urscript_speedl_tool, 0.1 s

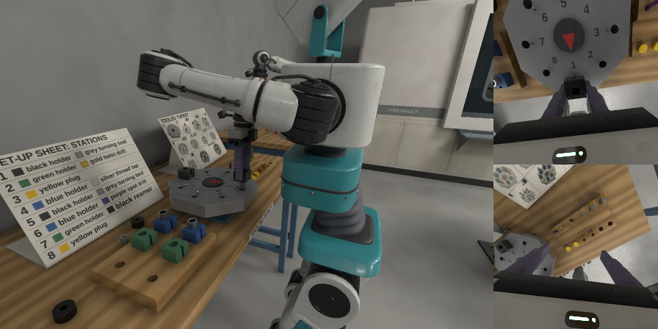R 40 205 1123, -8 100 -2, 90 8 44, 128. L -9 328 791, 0 100 0, 41 0 91, 46. Base. Camera 472, 1 35 94, 100 -2 0

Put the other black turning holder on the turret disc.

speedl(in_tool([0.000, 0.000, 0.000, 0.00, 0.00, 0.00]), a=5) # right
rq_move(0) # right
speedl(in_tool([-0.002, 0.009, 0.035, 0.00, 0.00, 0.00]), a=5) # left
rq_move(184) # left
set_base([0.000, 0.000, 0.00])
